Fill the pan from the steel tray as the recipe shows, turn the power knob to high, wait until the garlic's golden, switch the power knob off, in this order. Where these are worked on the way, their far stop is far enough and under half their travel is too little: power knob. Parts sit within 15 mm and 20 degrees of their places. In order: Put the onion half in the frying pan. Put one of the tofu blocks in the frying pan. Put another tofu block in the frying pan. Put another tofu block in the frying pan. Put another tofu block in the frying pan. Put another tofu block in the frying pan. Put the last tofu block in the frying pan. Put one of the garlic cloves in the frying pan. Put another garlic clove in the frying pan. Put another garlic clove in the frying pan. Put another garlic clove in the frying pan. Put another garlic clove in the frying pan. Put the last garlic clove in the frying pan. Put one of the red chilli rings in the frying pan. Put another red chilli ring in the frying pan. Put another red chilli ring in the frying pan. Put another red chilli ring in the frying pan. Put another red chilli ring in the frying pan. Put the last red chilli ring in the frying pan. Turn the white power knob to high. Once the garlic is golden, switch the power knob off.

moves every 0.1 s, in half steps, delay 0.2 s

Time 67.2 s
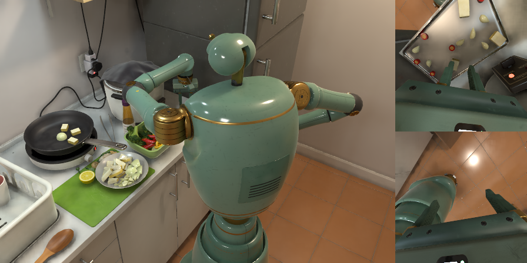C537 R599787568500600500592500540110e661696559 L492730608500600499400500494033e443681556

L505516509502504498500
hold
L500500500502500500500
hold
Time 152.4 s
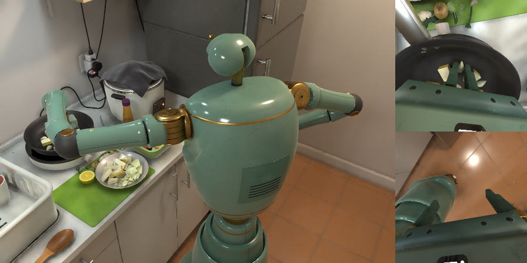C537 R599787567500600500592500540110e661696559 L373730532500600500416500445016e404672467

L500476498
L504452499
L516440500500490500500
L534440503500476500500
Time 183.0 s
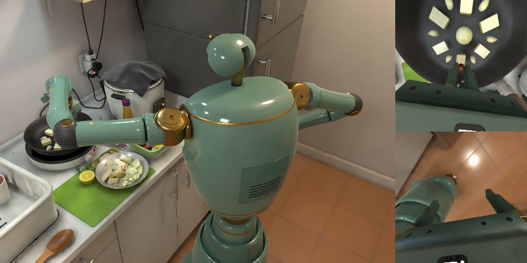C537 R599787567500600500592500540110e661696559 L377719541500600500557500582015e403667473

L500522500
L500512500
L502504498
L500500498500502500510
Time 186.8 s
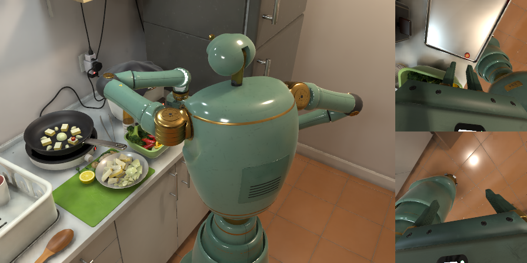C537 R599787568500600500592500540110e661696559 L488729570499600499587500451025e423665541

L506518499
L502506498
hold
hold
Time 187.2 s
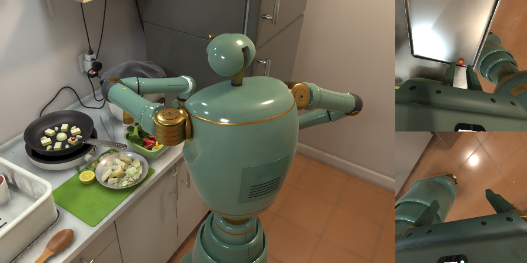C537 R598787568500600500592500540110e661696559 L491736571500600499582500443025e425671543

hold
L500514498
L501528494
L501536494
L500534498
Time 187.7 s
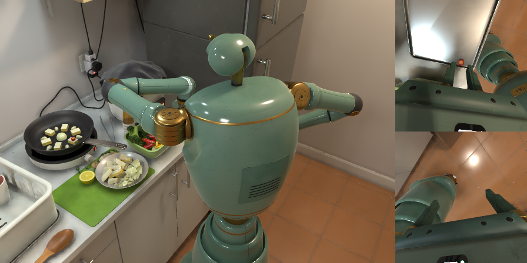C537 R599787567500600500592500540110e661696559 L491737571500600500582500443025e425672543

L500526500
L500514500
L500506500
hold
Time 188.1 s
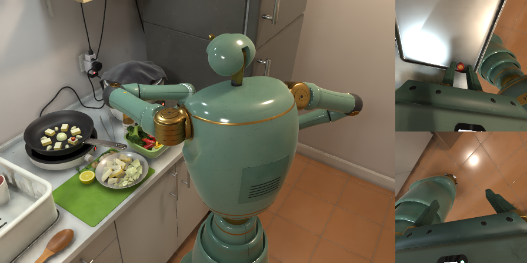C537 R599787568500600500592500540110e661696559 L491744570500600500582500443025e425677543

hold
L500498498502500500487
hold
L498500500500500500500
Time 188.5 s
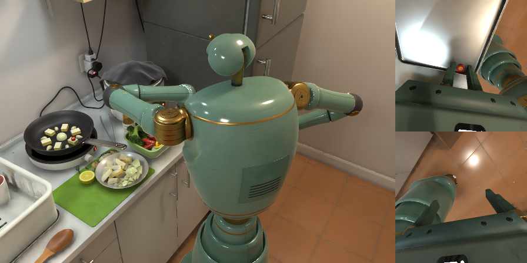C537 R599787568500600500592500540110e661696559 L491745570500600500582500443025e425678543

hold
hold
hold
L502478498
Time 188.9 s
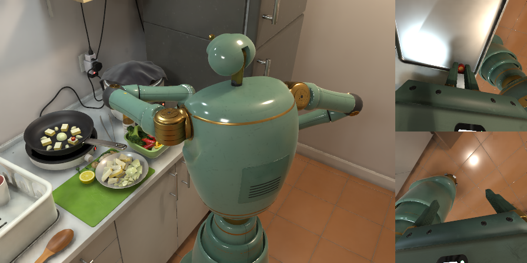C537 R599787568500600500592500540110e661696559 L491745570500600500582500443015e425678543

L500456498
L493436493
L480424485
L463416476
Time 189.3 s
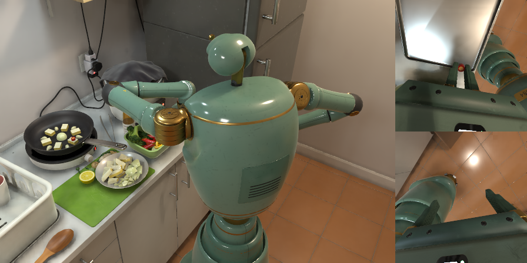C537 R599787568500600500592500540110e661696559 L491739570500600500582500443015e425674543

L448416468
L436420466
L424428466
L416438467
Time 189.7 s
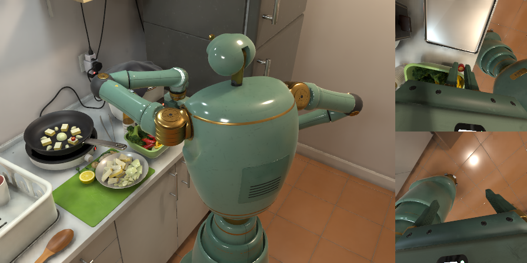C537 R599787568500600500592500540110e661696559 L482721565500600501582500443015e418661535

L407448470
L401458473
L397468474
L394478478
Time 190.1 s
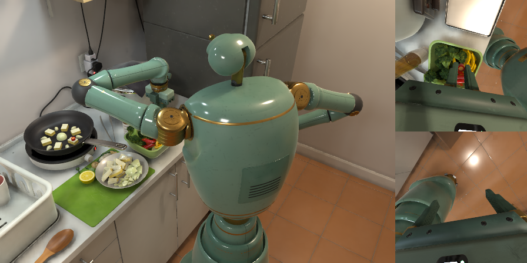C537 R599787567500600500592500540110e661696559 L464709558501600501582500443015e408655515

L392484482
L389494485
L388500489
L388506491
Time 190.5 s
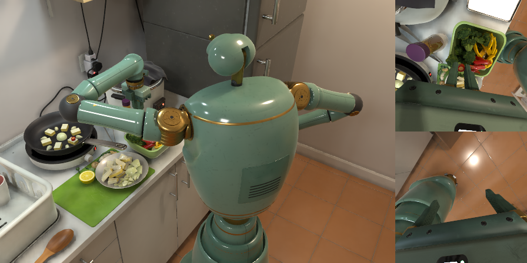C537 R599787567500600500592500540110e661696559 L441704555501600501582500443015e403658495

L388512493
L389516495
L389520497
L389524499
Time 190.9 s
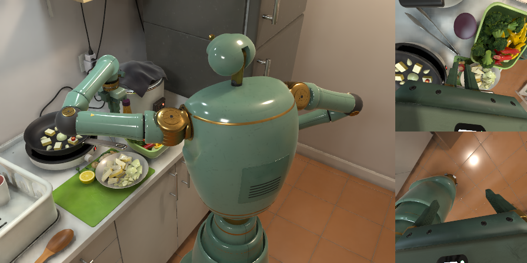C537 R599787567500600500592500540110e661696559 L418706553501600500582499443015e402663484

L391526502
L394528504
L400528507
L416526508
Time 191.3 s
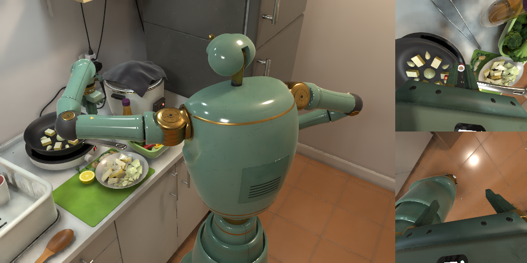C537 R598787567500600500592500540110e661696559 L395711554501600500582499443015e402666482

L432526506
L453524503
L471520502
L488512502
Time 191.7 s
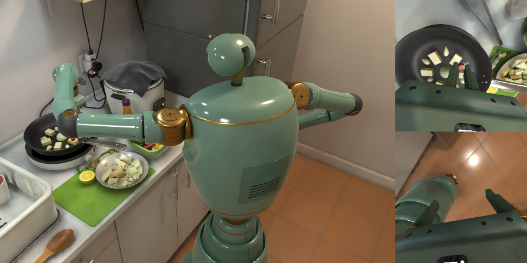C537 R598787567500600500592500540110e661696559 L378716556501600500582499443015e402668487

hold
hold
hold
hold
L497512495
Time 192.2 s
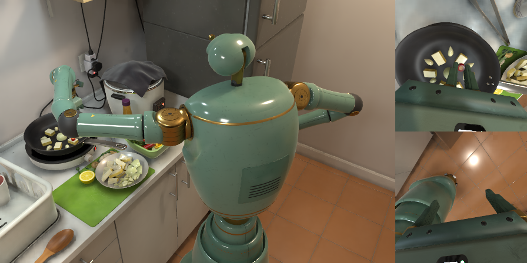C537 R599787567500600500592500540110e661696559 L376718557500600500582500443015e402669489

L495526493
L495532495
L498528498
L500520500
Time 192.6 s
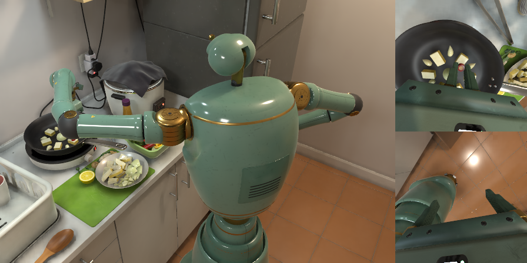C537 R598787567500600500592500540110e661696559 L375722556500600500582500443015e402669488

L500512500
hold
L500500500500500500506
hold
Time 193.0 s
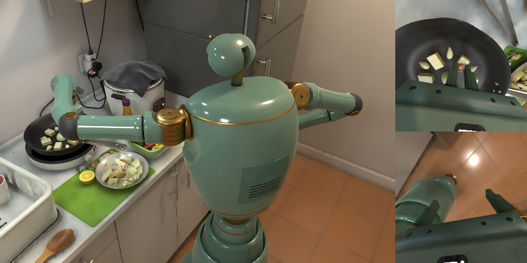C537 R598787567500600500592500540110e661696559 L375726556500600500582500443015e402671488

hold
hold
L500476498
L504452499500502500500
L520432503500508500500
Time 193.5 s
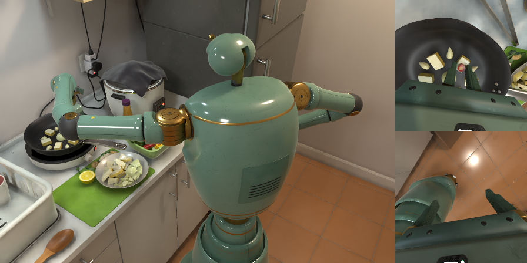C537 R599787567500600500592500540110e661696559 L375726556500600500582500443021e402671488

L537426510500516500500
L558428515500524500500
L578434520500528500504
L591442524498530500500
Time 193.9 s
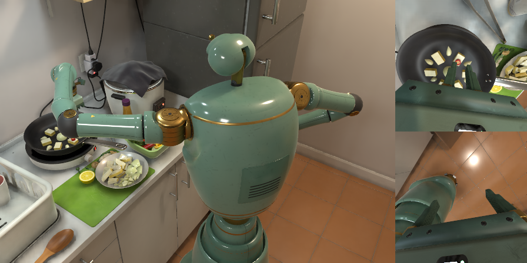C537 R599787567500600500592500540110e661696559 L379713557500600500578500438021e402668488

L597450525498530498500
L601458527500530498500
L601466527500530498500e503470531
L605472530498530498500e506470539
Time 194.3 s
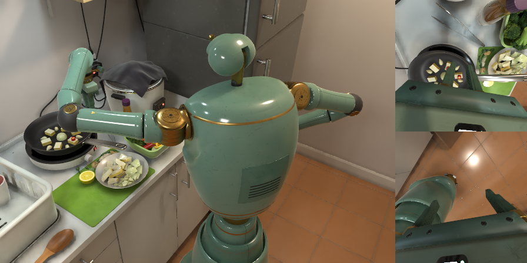C537 R599787567500600500592500540110e661696559 L397701561499600500563501423025e402663490

L607478530498528500500
L607486530500528500500
L607492530500530498500
L608496533500530498500
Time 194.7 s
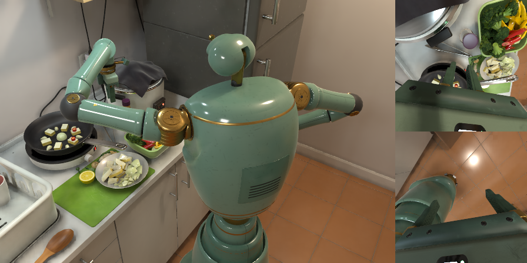C537 R599787567500600500592500540110e661696559 L419695567499600500546500411025e403658498

L608502533500530498500
L606508532500530498500
L606514534500528498500
L604520534500528498500
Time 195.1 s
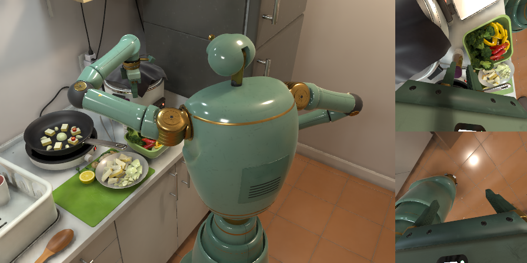C537 R599787567500600500592500540110e661696559 L442694573499600500525501403025e407654512

L604524534500530498500
L602530534500530498500
L600534533500528498500
L598538533500528498500
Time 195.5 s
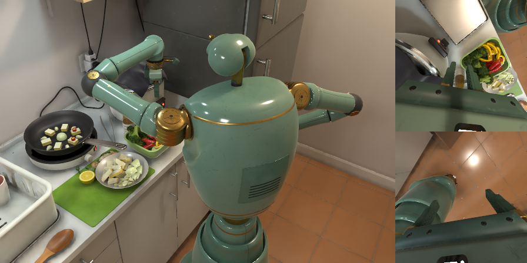C537 R599787568500600500592500540110e661696559 L464698580499600500504500400025e415654528

L596544533500528498500e562538574
L594550532502530500500e563550568
L592554532502530500500
L588558534502528498500
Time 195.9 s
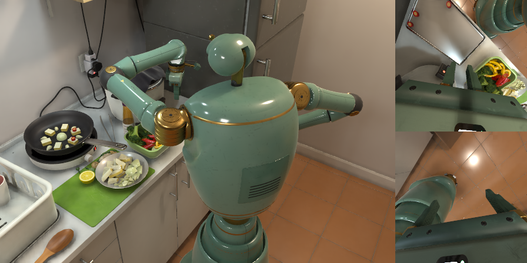C537 R599787568500600500592500540110e661696559 L485706587500600499483499401025e427659545

L584564533502528498500
L578568530502528498500
L571568527500526498500
L557564523500524498500
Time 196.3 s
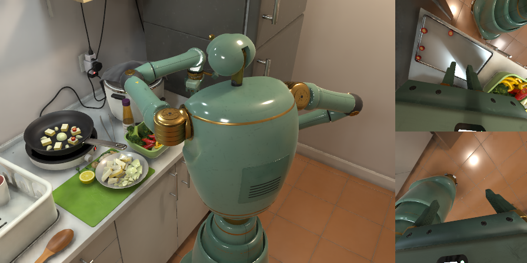C537 R599787568500600500592500540110e661696559 L504718594500600500462499408025e443670557

L544558517502520500500
L529546510502514500500
L515532506502510498500
L506518503
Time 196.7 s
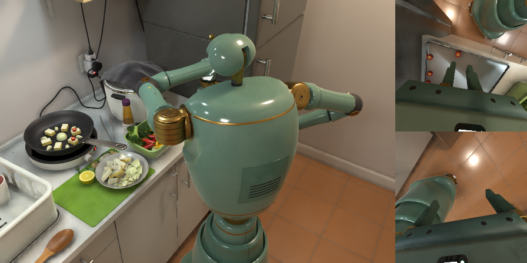C537 R599787568500600500592500540110e661696559 L517732599500600499446499416025e455681561

hold
hold
hold
hold
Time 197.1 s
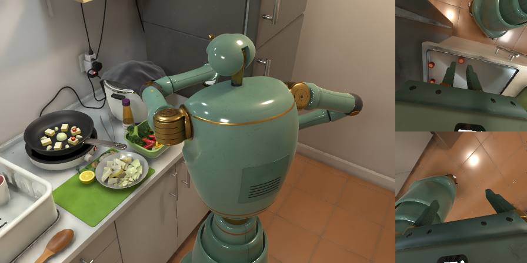C537 R599787568500600500592500540110e661696559 L519736599500600500443500418025e457685561

L502514498
L505528497
L505536497
L502534498
L500526500
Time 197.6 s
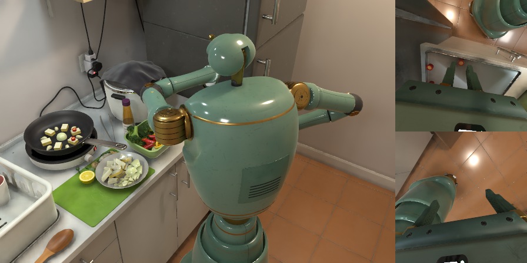C537 R599787567500600500592500540110e661696559 L520739599500600500443500418025e458687561

L500516500
hold
hold
L498498498500500500487
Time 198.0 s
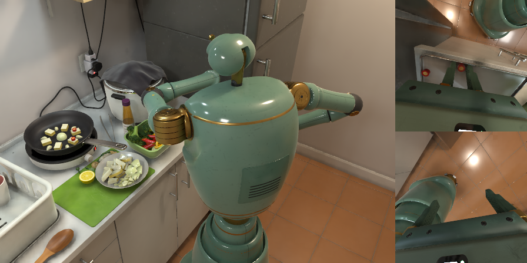C537 R599787568500600500592500540110e661696559 L520745599500600500443500418025e458691560

hold
hold
hold
hold
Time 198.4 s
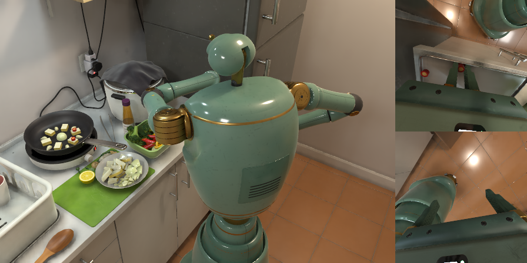C537 R599787568500600500592500540110e661696559 L520745599500600500443500418015e458691560

hold
L502478500
L500456500
L487438494e483462504
L470428485500496500500e466454497
L449424478e447446488
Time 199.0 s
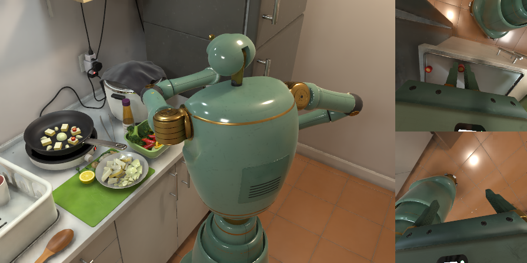C537 R599787568500600500592500540110e661696559 L519739599500600500443500418015e458688561

L431424471500496502500e435442478
L422428470498494502500e428446469
L418432469498494500500
L414438469498496500500
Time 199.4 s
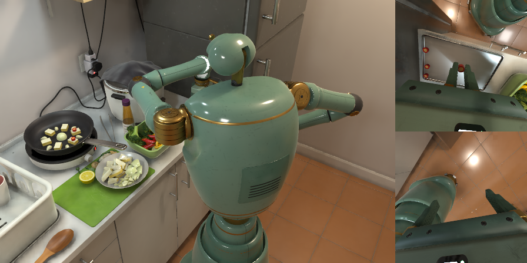C537 R599787568500600500592500540110e661696559 L508723594500600501445501416015e447677558

L410440466498496502500
L408444468498494502500
L406450468498494500500
L402456469498496500500
